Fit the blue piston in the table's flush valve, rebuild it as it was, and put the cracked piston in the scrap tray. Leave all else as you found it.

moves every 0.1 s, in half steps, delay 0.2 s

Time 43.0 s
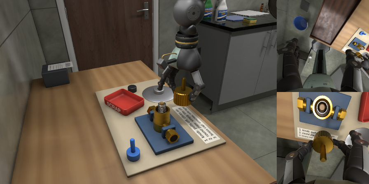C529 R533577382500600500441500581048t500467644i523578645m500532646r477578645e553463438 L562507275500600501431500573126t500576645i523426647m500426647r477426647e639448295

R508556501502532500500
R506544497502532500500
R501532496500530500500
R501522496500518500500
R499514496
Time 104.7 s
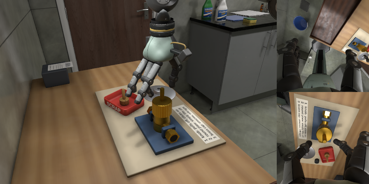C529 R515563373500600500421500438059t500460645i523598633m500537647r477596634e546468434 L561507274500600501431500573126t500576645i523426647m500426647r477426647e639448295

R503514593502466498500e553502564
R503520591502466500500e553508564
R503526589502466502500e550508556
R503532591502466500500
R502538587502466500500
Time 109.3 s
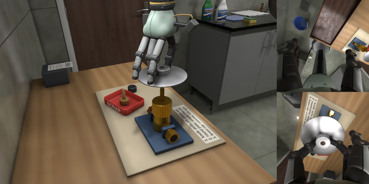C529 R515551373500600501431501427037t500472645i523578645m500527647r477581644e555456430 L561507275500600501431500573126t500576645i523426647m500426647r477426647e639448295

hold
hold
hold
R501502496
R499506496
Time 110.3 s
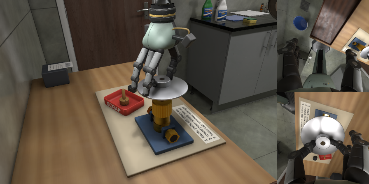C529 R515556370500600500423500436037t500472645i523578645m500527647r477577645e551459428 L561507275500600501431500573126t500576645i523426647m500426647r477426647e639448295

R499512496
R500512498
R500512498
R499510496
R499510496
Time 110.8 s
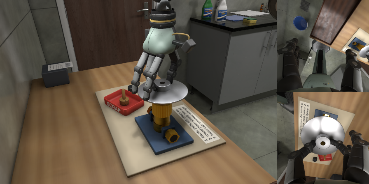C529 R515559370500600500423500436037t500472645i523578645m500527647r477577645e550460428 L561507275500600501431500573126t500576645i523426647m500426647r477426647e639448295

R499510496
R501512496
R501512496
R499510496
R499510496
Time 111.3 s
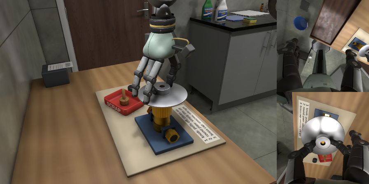C529 R515562370500600500423500436037t500472645i523578645m500527647r477577645e549461428 L561507275500600501431500573126t500576645i523426647m500426647r477426647e639448295

R499512496
R499512496
R499512496
R499510496
R500510498
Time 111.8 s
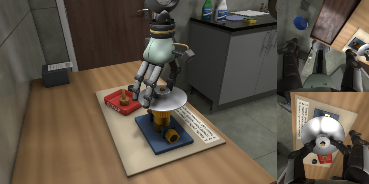C529 R515565370500600500423500436037t500472645i523578645m500527647r477577645e547463428 L561507275500600501431500573126t500576645i523426647m500426647r477426647e639448295

R500510498
R501512496
R501512496
R499502496
hold
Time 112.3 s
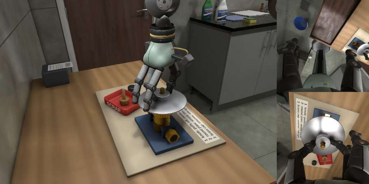C529 R515567370500600500423500436037t500472645i523578645m500527646r477577645e546464428 L561507275500600501431500573126t500576645i523426647m500426647r477426647e639448295

hold
hold
hold
hold
R499500496t500520493m500469488
R499500496502502500500t500507498m500489497
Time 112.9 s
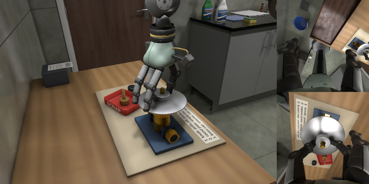C529 R515567370500600500423500436037t500472645i523578645m500527646r477577645e546464428 L562507275500600501431500573126t500576645i523426647m500426647r477426647e639448295

R499500496t500499500m500500501
Rm500501500
R501500496500500500500
Rt500499500
R500494498t500497500i500505498m500502500r500505498
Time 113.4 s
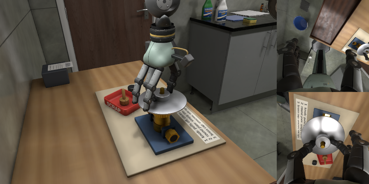C529 R515567369500600500423500437041t500470645i523578645m500529647r477577645e546463427 L561507275500600501431500573126t500576645i523426647m500426647r477426647e639448295

R499488496t500493500i500511494m500506500r500510495
R499480496t500492500i500516491m500508500r500513493
R498476498500502500500t500499500i500515491m500501500r500516490
R491476518500510500500t500499500i500513491m500500499
R483484541500520500500t500501500i500509493r500508494
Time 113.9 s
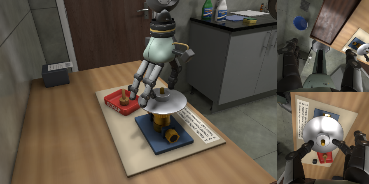C529 R515563370500600500422500437053t500464645i523590639m500535647r477587640e548462428 L561507275500600501431500573126t500576645i523426647m500426647r477426647e639448295

R473500567500524500500r500506496
R466516587502524500500i500504496
R463526595502524500500r500503498
R463528593502524500500i500502498r500503498e518534560
R463532591502524500500i500504496e519530552
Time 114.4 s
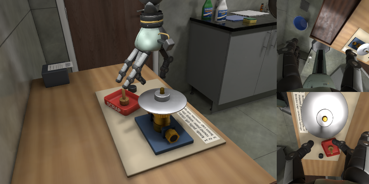C529 R508562387500600500412500453051t500465645i523600631m500534646r477600631e551466439 L561507275500600501431500573126t500576645i523426647m500426647r477426647e639448295

R463534591502524502500i500504496
R463536591502524502500
R465540591502524500500
R464544589502524500500
R466548585502526502500
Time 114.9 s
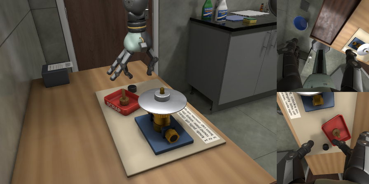C529 R498571414500600500403500474051t500465645i523599632m500534646r477603629e555474451 L562507275500600501431500573126t500576645i523426647m500426647r477426647e639448295

R470556576502526502500
R476558561502524502500
R484552537502524502500
R492542515500522500500
R498524502500514500500
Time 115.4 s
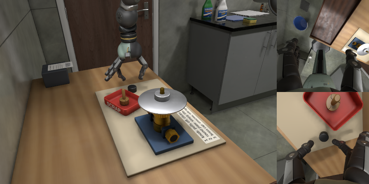C529 R490585435500600500400500498051t500465645i523599632m500534646r477603629e554482456 L561507275500600501431500573126t500576645i523426647m500426647r477426647e639448295

hold
hold
hold
hold
R501512494e493506497
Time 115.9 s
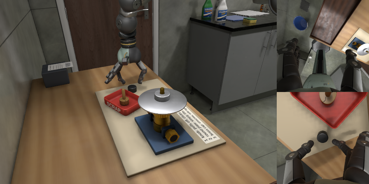C529 R490590437500600500400500507051t500465645i523599632m500534646r477603629e553486457 L562507275500600501431500573126t500576645i523426647m500426647r477426647e639448295

R501522494t500502500i500504497m500499501
R501526492t500505500m500496501
R501526494
R501520496t500505500m500495500
R499512496t500505500m500494500
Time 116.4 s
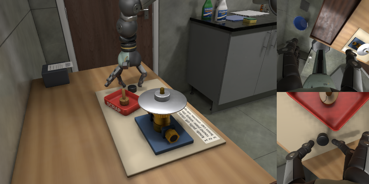C529 R490594436500600500400500506047t500467645i523602630m500532647r477603629e552487457 L561507275500600501431500573126t500576645i523426647m500426647r477426647e639448295

R499506496t500505500m500494500
Rt500505500m500494500
Rt500505500m500494500
Rt500504499i500499501m500493498
Rt500509497i500496503m500484495r500497503
R501500496t500515495i500494505m500476491r500494505
R501492496t500516494i500494505m500476490r500493506
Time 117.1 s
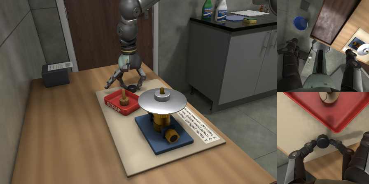C529 R490596436500600500400500506035t500473645i523603629m500525647r477603629e552489457 L561507275500600501431500573126t500576645i523426647m500426647r477426647e639448294

R501480494t500517494i500494505m500475490r500494505
R504460485500490500500i500494505r500494505
R509442472500480500500i500493505r500493505
R518432448500476500500t500516495i500493505
R526432427500476500500i500496503
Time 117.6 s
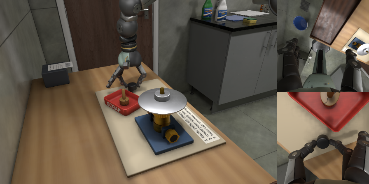C529 R490591435500600500400500503032t500474645i523594636m500524647r477595636e553486457 L561507275500600501431500573126t500576645i523426647m500426647r477426647e639448294

R530436412502474500500i500497502r500496502e506466485
R533444407500474498500i500499500r500496502e499470480
R535448405500476498500r500496502e497476480
R534452403500476500500i500499500r500495503e494478477
R534456403500476498500i500496502r500495503e493476473
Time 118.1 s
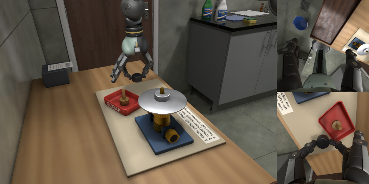C529 R497574416500600500402500480032t500474645i523587641m500524647r477587641e555476453 L562507275500600501431500573126t500576645i523426647m500426647r477426647e639448295

R534456401500476498500i500494503e493474469
R534458401500476500500e494472464
R534460403498476500500i500495502r500499500e496470462
R533466405498476498500i500496502
R532472411498476498500
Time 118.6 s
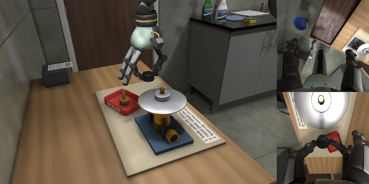C529 R507561390500600501409500458032t500474645i523582643m500524647r477581644e552467442 L561507275500600501431500573126t500576645i523426647m500426647r477426647e639448295

R523488431498476500500i500498501r500498501
R514502453500478500500
R506506477500486498500
R501504492
R500502498498500500500
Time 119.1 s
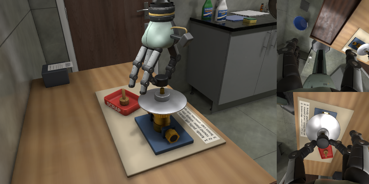C529 R515556370500600501421500438032t500474645i523578645m500524647r477579645e550460429 L562507275500600501431500573126t500576645i523426647m500426647r477426647e639448295

hold
hold
hold
R499504496
R497508496
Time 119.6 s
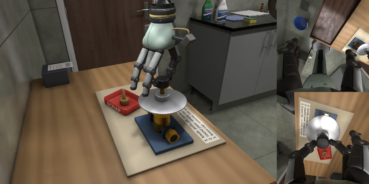C529 R515556370500600500423500437032t500474645i523578645m500524647r477579645e550460429 L561507275500600501431500573126t500576645i523426647m500426647r477426647e639448295

R500510498
R500510498
R499510496
R499512496
R499512496
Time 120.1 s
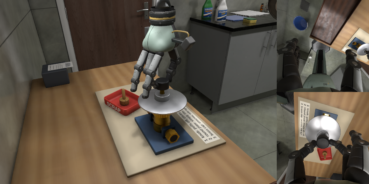C529 R515558370500600500423500437032t500474645i523578645m500524647r477579645e549461429 L561507275500600501431500573126t500576645i523426647m500426647r477426647e639448295

R499512496
R499512496
R499510496
R499510496
R499512496
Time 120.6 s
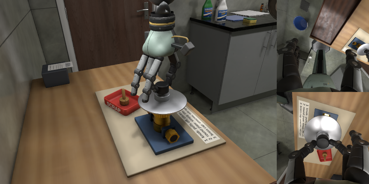C529 R515561370500600500423500437032t500474645i523578645m500524647r477579645e548462429 L561507275500600501431500573126t500576645i523426647m500426647r477426647e639448295

R499512496
R499502496
hold
hold
hold
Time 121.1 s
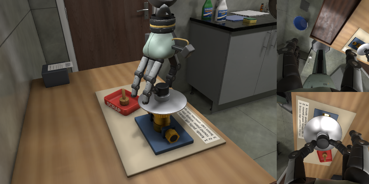C529 R515562370500600500422500437032t500474645i523578645m500524646r477579645e548462429 L562507275500600501431500573126t500576645i523426647m500426647r477426647e639448295

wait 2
R500504498t500520493i500501500m500469487
R500508498t500532486i500502499m500455474r500502499
R500512498t500537481i500501499m500448465r500501499
R499516496t500537480r500500499
R499522496i500499500m500448465r500499500
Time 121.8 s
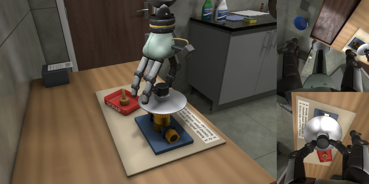C529 R515562370500600500423500437031t500475644i523579645m500523646r477579645e548463429 L562507275500600501431500573126t500576645i523426647m500426647r477426647e639448295

R499528496t500536481
R497532496
R498536498
R498536498
R498536498
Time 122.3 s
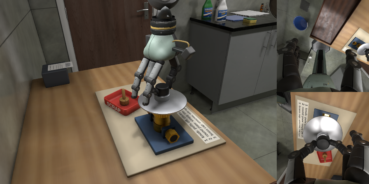C529 R515563370499600500422499437030t500475643i523579644m500523645r477579644e547463428 L562507275500600501431500573126t500576645i523426647m500426647r477426647e638448295

hold
hold
Ri500499501m500451469r500499501
R495526505
hold
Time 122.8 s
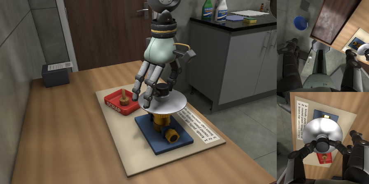C529 R515564369499600500423499437028t500475643i523579644m500521643r477579645e546464428 L562507274500600501431499572126t500576645i523426647m500426647r477426647e638449295

R495518505
R495512505
R495506505
R495500505
R495498505
R494498503
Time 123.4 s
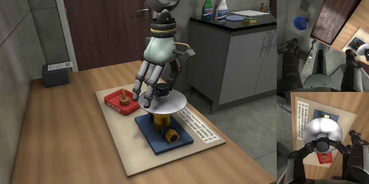C529 R515564369500600499423500437028t500475643i523578645m500521644r477578645e547464428 L562508274500600501431500572126t500576645i523426647m500426647r477426647e638448295

hold
R494498503
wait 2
R494500503t500520493m500471488
R494502503t500499500m500499500
Rm500500501
hold
R496504503t500500499m500499500
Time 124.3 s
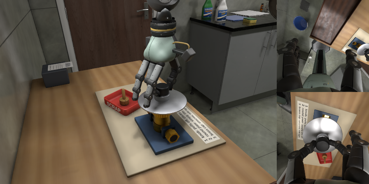C529 R515564369500600499423499437030t500474644i523578645m500522645r477578645e547464429 L562507275500600501431500573126t500576645i523426647m500426647r477426647e639448295

Rm500499499
Rt500496500i500502499m500503499r500502499
R500500498t500492501i500513493m500508500r500513493
R499494496t500491501i500516491m500509500r500517490
R499486496t500495501i500516490m500507501r500517489
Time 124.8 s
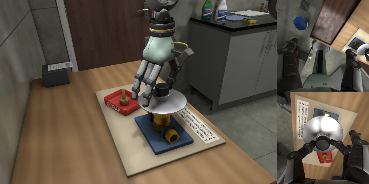C529 R515564370500600500422500437037t500472643i523578645m500526646r477578645e547464429 L561507275500600501431500573126t500576645i523426647m500426647r477426647e639448295

R499480496i500513491m500503501r500512491
R503472495t500498501i500510492m500502501r500509493
R515452495t500495500m500505500r500506495
R532432495t500491500m500508500r500504497
R550424494t500490500i500504496m500510500
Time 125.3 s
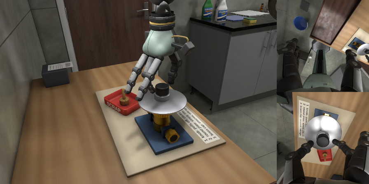C529 R515559370500600500422500437052t500464645i523600632m500534646r477598633e549462429 L561507275500600501431500573126t500576645i523426647m500426647r477426647e639448295

R560424494t500492500i500504496r500501499
R552444493
R536466494
R517488495r500503497
R503498495r500503497
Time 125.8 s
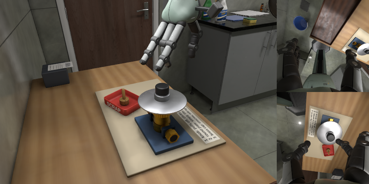C529 R527541370499600500422499437072t500454645i523599633m500544647r477601631e559455434 L562507275500600501431500573126t500576645i523426647m500426647r477426647e639448295

Ri500504496r500503497
hold
hold
Rr500503498
Ri500504496
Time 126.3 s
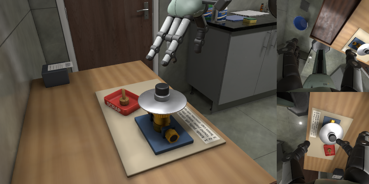C529 R530539369500600500422500437074t500453645i523598633m500545647r477599632e560454434 L561507275500600501431500573126t500576645i523426647m500426647r477426647e639448295

Rr500504497
Rr500502498
R499502496
Ri500504496
Rr500502498
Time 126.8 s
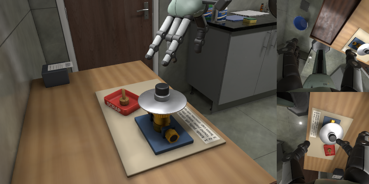C529 R530539369500600500422500437074t500453645i523598633m500545647r477603629e560454434 L561507275500600501431500573126t500576645i523426647m500426647r477426647e639448295

Rr500503497
hold
Ri500504496
hold
hold
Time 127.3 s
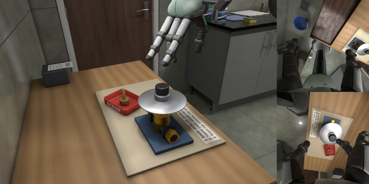C529 R530539370500600500422500437074t500453645i523597634m500545647r477600631e560454434 L561507275500600501431500573126t500576645i523426647m500426647r477426647e639448295

hold
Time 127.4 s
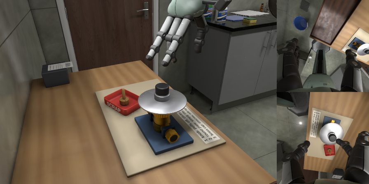C529 R530539369500600500422500437074t500453645i523597634m500545647r477600631e560454434 L561507275500600501431500573126t500576645i523426647m500426647r477426647e639448295

Ri500504497
hold
hold
Ri500504496
hold
Ri500504497
hold
hold
Ri500501499
done
